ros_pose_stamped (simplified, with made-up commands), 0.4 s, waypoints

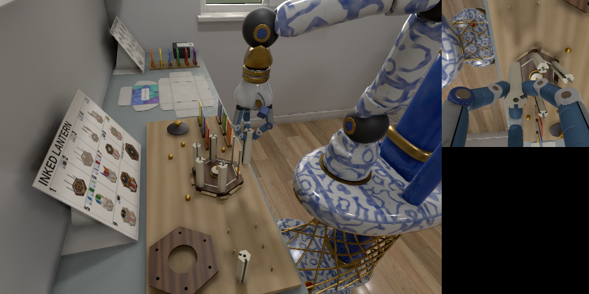R 400 -5 259, 0 2 -100, 82 -57 -1, 17, tips 0 -16 145, 15 9 145, -14 9 145. Base. Camera 584 487 639, -17 -75 -64, -98 19 3
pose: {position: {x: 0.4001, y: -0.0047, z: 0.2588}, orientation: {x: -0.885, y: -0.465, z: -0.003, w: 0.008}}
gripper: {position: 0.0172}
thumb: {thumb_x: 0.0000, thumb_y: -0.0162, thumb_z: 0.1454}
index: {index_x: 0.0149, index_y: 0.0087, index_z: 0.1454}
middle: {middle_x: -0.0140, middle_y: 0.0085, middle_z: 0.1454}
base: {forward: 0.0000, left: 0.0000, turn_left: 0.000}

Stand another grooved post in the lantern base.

pose: {position: {x: 0.4023, y: -0.0514, z: 0.2746}, orientation: {x: -0.855, y: -0.518, z: 0.000, w: 0.007}}
gripper: {position: 0.0027}
thumb: {thumb_x: 0.0000, thumb_y: 0.0018, thumb_z: 0.1353}
index: {index_x: -0.0072, index_y: -0.0062, index_z: 0.1304}
middle: {middle_x: 0.0092, middle_y: -0.0056, middle_z: 0.1300}
base: {forward: 0.0001, left: -0.0002, turn_left: 0.000}
